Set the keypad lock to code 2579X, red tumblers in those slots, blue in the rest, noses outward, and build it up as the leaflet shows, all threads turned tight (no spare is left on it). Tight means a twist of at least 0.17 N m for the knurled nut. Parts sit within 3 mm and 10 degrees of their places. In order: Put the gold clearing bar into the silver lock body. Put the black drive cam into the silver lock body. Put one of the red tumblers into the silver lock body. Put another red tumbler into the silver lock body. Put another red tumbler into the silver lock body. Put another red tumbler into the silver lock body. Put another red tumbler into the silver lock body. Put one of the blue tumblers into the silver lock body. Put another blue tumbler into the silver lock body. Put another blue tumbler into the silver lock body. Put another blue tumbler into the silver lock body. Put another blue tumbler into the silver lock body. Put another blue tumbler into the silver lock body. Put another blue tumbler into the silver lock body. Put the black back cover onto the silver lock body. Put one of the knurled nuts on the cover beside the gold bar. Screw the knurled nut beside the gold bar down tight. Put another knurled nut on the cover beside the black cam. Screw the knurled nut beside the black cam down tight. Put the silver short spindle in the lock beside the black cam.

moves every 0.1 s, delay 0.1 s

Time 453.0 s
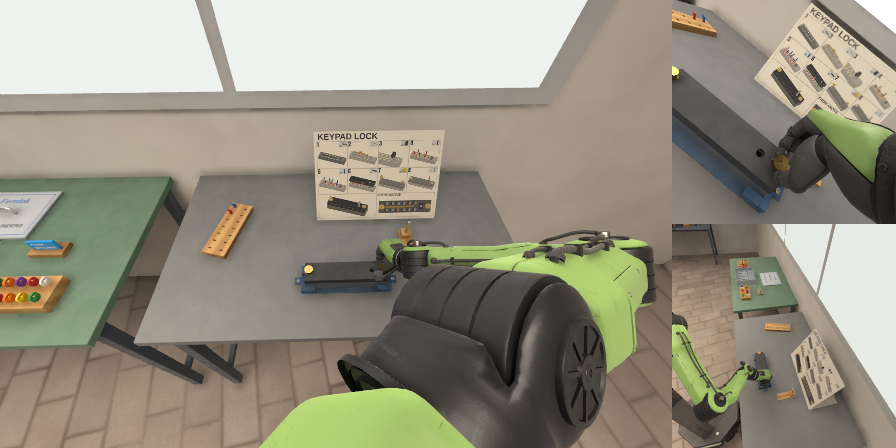C552 R536682351499600501489499599015t513532624i524563625m506561624r490541558e596595298 E454552

R498500502499539500500t505509498i498495499r500501499
R498500502499540500500m500499500r500501499
R499500502499541500500t506508498i499496499
R499500502499542500500t506507499i500497499m499500500
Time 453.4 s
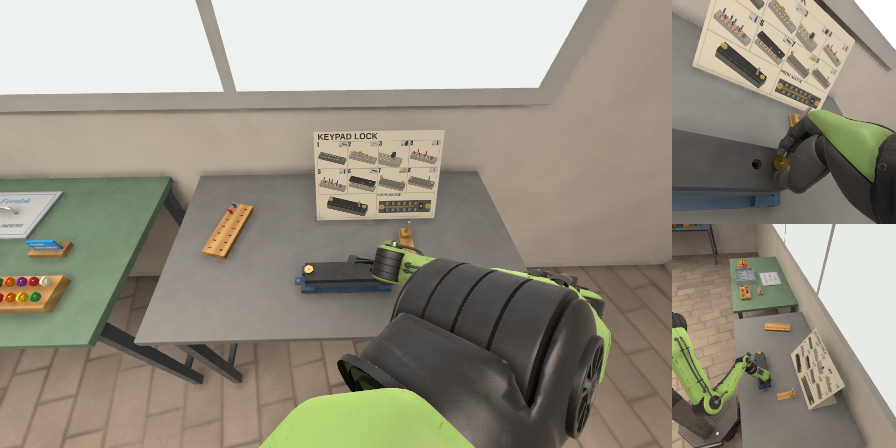C552 R536682351500600500544500590016t513531624i523563625m506561624r490543556e586613291 E454552

R500500502500542500500t505506499m500501500r500500501
R499500502501540499500t504505499i500499499
R500500501503537499500t501502500i500499500m501500500
R500500501504529499500t500499500i500501500r500500499
